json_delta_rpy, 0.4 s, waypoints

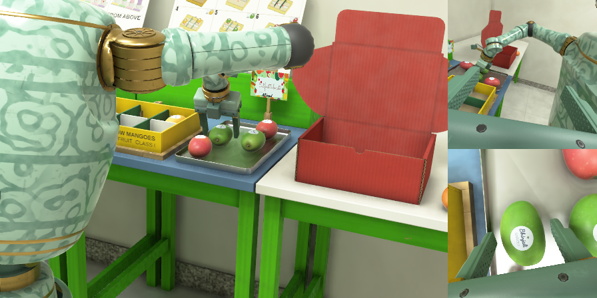R 569 -265 824, 41 0 -91, 1 -100 0, 73. L 346 195 1117, 2 -100 -7, -100 -2 0, 110. Base. Camera -939 -695 1334, 91 25 -34, 28 -96 4

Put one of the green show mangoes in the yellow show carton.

{"right": {"position": {"x": -0.1, "y": 1.0, "z": -11.4}, "rotation": {"roll": 0.0, "pitch": -0.2, "yaw": 0.1}}, "left": {"position": {"x": 0.2, "y": 0.1, "z": -0.1}}, "base": {"forward": -0.1, "left": -0.1, "turn_left": 0.0}}
